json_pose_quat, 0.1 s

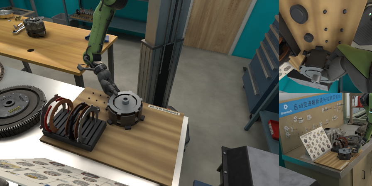R 90 -461 86, 99 2 10, 10 15 -98, 0, tips 15 39 123, 17 51 123, 6 45 63, -10 43 55. Base. Camera 594 -754 617, -57 49 -66, 60 80 7
{"arm": {"position": [0.090, -0.461, 0.086], "rotation": [0.567, -0.443, 0.504, -0.478], "gripper": 0.000, "thumb": [0.015, 0.039, 0.123], "index": [0.017, 0.051, 0.123], "middle": [0.006, 0.045, 0.063], "ring": [-0.010, 0.043, 0.055]}, "base": [0.000, 0.000, 0.000]}

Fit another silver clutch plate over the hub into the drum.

{"arm": {"position": [0.090, -0.460, 0.084], "rotation": [0.557, -0.450, 0.521, -0.465], "thumb": [0.018, 0.059, 0.115], "index": [0.019, 0.040, 0.118], "ring": [-0.010, 0.043, 0.056]}}
